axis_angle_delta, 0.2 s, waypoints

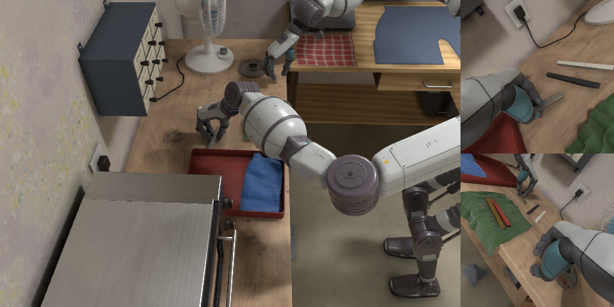R 669 -337 876, 0 -1 -100, 91 42 -1, 24, tips 21 36 153, 30 80 155, 6 81 154. L 885 -18 846, -1 1 -100, -96 28 1, 9, tips 21 -44 153, 30 -73 155, 6 -73 155. Base. Camera 700 984 1855, 9 -67 -74, -100 -9 -4

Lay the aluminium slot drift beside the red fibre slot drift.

right position: 0.0 0.0 0.0; rotation: 0.50 0.24 -0.83 0.5; gripper: 2.5; thumb: 0.0 -0.1 0.1; index: 0.0 0.0 0.0; middle: 0.0 0.0 0.0
left position: -2.1 -1.5 1.6; rotation: -0.06 -0.05 -1.00 0.8; gripper: 0.0; thumb: 0.2 -1.8 -0.6; index: -0.1 1.2 -0.4; middle: 0.0 0.7 -0.3
base: 0.0 0.0 0.0
